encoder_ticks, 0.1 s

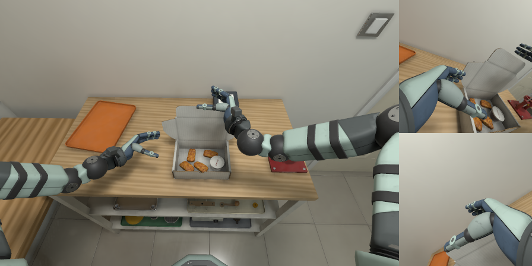R joints 106 32 40 113 -42 50 0, 584 -23 306, 48 88 -3, 88 -48 -4, 81, tips 13 -10 103, 18 89 104, 3 90 105, -11 90 102. L joints 97 53 26 103 -44 -1 -12, 512 153 154, 9 -97 -24, -99 -11 9, 81, tips 12 11 103, 18 -89 104, 3 -90 106, -11 -90 102. Torso joints 835. Base. Head 0 52. Camera 130 1 701, 62 0 -79, 0 -100 0
3255,2408,2504,3339,1572,2619,2053,81,13,-10,103,18,89,104,3,90,105,-11,90,102,3150,2651,2341,3224,1544,2038,1909,81,12,11,103,18,-89,104,3,-90,106,-11,-90,102,835,0,0,2048,2049,2635

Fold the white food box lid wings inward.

3235,2337,2548,3267,1625,2646,2102,81,13,-10,103,18,89,104,3,90,105,-11,90,102,3065,2611,2420,3151,1502,2100,2023,81,12,11,104,18,-89,105,3,-90,106,-10,-90,102,835,0,0,2048,2049,2635
